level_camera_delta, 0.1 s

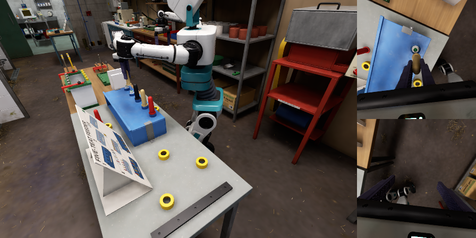R -150 367 1651, 0 100 0, 67 0 74, 128. L -371 436 1153, 0 100 0, 44 0 90, 22. Base. Camera 643, -3 57 82, 100 4 0

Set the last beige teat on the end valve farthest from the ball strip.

L496500502500500500498 B500500500
